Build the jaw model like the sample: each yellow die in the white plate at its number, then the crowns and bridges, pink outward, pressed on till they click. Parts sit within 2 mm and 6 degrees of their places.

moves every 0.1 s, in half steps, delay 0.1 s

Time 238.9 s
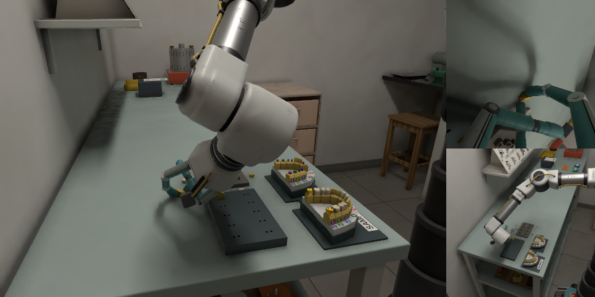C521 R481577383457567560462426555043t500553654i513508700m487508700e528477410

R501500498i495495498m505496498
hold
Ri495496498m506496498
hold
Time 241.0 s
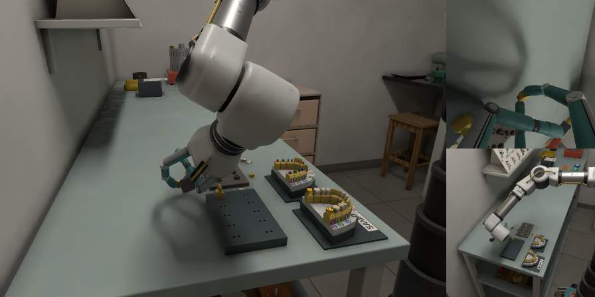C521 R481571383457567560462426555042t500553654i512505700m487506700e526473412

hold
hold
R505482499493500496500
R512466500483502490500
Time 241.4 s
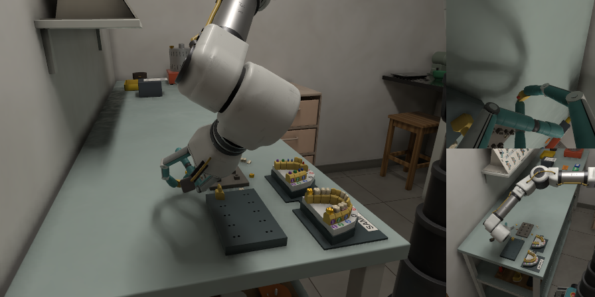C521 R481571383457567561462426555042t500553654i512505700m487506700e527473412

R524450502464504482500
R537446503445506471500
R552450506424508459500
R561456507410510449500
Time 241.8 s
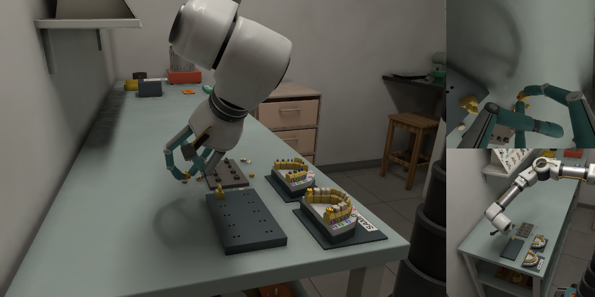C521 R486566382465581547456441568042t500553654i512505700m487506700e523467423

R567464508399514443500
R567474508397514439500
R568486509394516435500
R567498508397516434500
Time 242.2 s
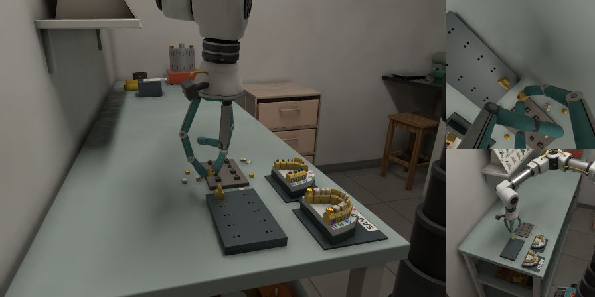C521 R498563380495600501451496587042t500553654i512505700m487506700e521467459

R558508508407514438500
R549516507421512445500
R536524505439510458500
R526528503455508470500
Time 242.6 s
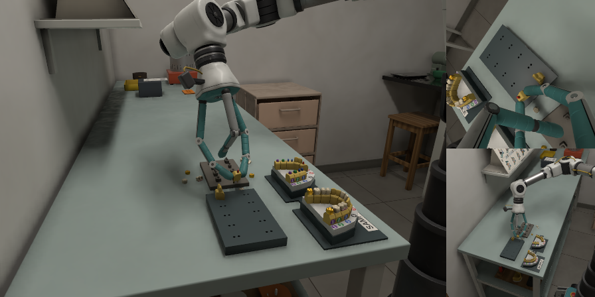C521 R509563378524586455465551579042t500553654i512505700m487507700e531486487

R516524500
hold
hold
R503500499498500499500
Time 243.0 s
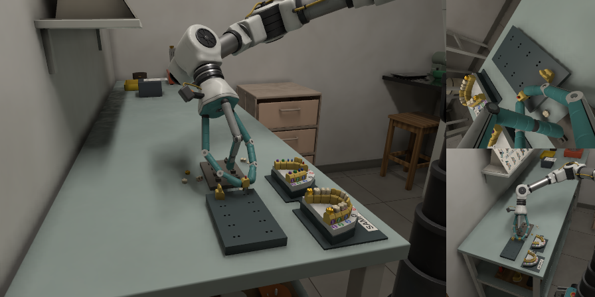C521 R511566378531575442473565571042t500553654i512505700m487507700e537497493

hold
hold
R504504500499500497500
R503510502498500496500
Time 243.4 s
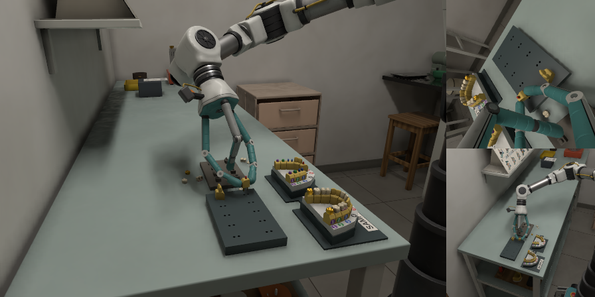C521 R511566378531575442473566570042t500553654i512505700m487507700e537497493

R502512501
hold
R502502497498500499500
R505500496
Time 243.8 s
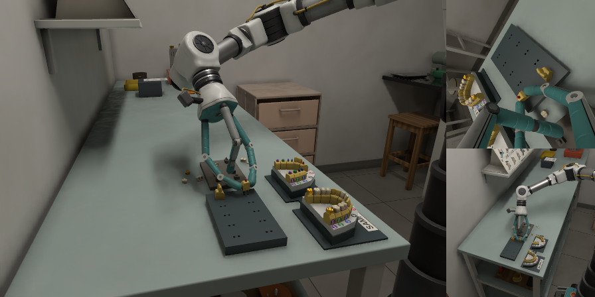C521 R511568378533574441474567570042t500553654i512505700m487507700e538499493

R505500499
hold
R503500502
R502500501
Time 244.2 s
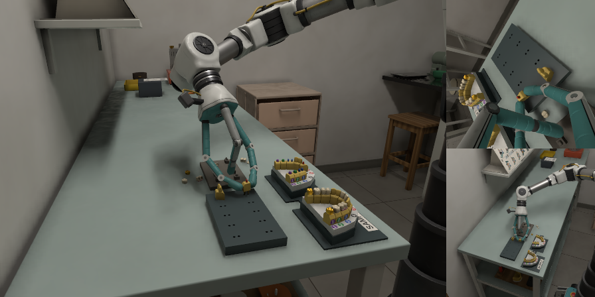C521 R512568378533573441475567569042t500553654i512505700m487507700e538499493

hold
R499498497
R502498497
R502500497
R504504498
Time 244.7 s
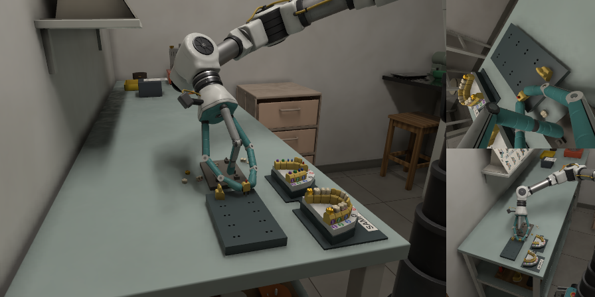C521 R512568378533573441475567569042t500553654i512505700m487507700e538499493

R503506499
R503506499
hold
hold
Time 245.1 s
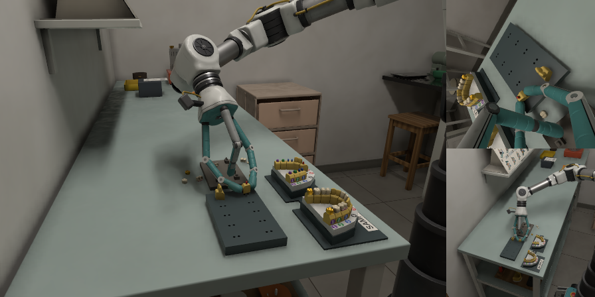C521 R512569378533573441475567569042t500553654i512505700m487507700e538500493

hold
hold
Ri503502499m497502499
Ri502501499m498501499
Ri503502499m497502499
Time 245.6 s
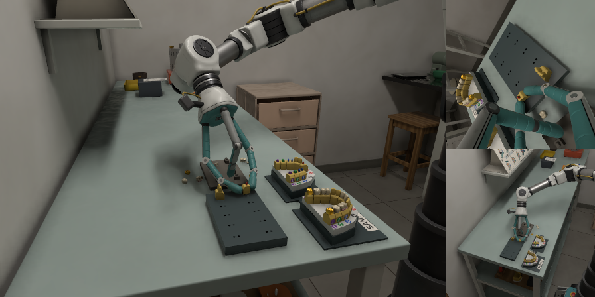C521 R512569378533573441475567569042t500553654i513505700m487507700e538500493

Ri503502500m497502500
Ri503503500
hold
Rm500501500
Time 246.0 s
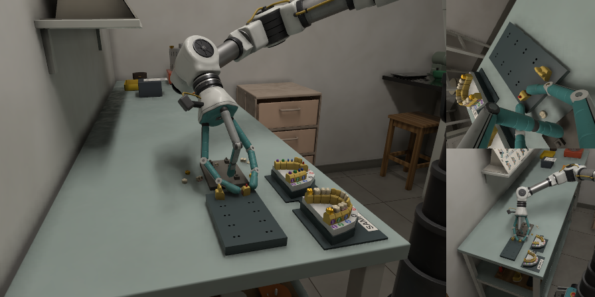C521 R512569378533573441475567569049t500553654i517509699m483509700e538500493

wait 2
R503492499
R503488499
R501480498
R502476497
R502470497
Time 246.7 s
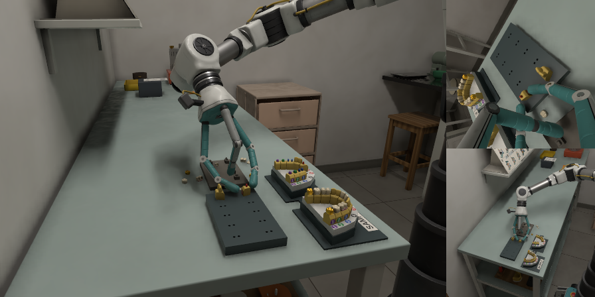C521 R512568378533573441475567569049t500553654i518509699m483510700e538499493

R504468498504500500500
R506470494519500506500e477454487
R507474488540500514500
R510480478564502521500
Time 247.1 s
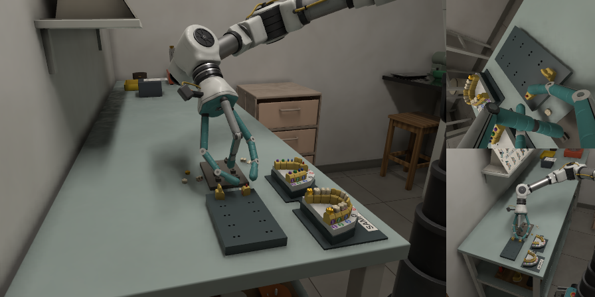C521 R512564378532575442474566571049t500553654i518509699m483510700e537496493

R513486473583504529500
R512490470598508535500
R511494469603508541500
R508498470606510544500
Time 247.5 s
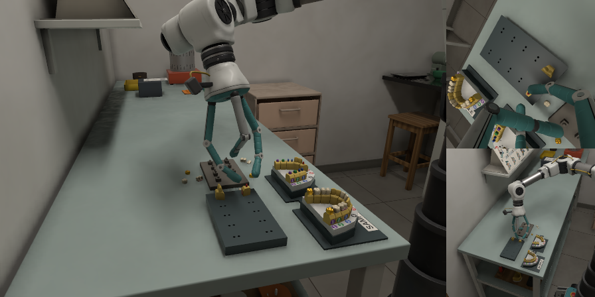C521 R513564377522594474469532590049t500553654i517509699m483510700e526481478

R508502470605508546500
R509506473596508546500
R508506477583506540500
R508510482565504532500
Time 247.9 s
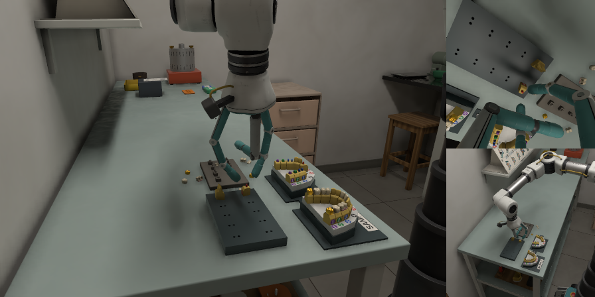C521 R513565376501596527473474593049t500553654i517509699m483510700e520467441

R507510488546502524500
R507510492528502516500
hold
R504500498505500503500
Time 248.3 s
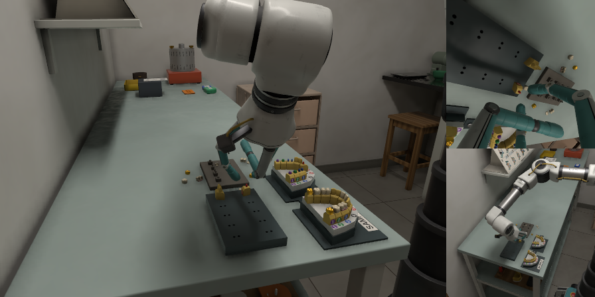C521 R513566376488583554481445581049t500553654i517509699m483510700e524468418

hold
hold
hold
R501512498500498500500
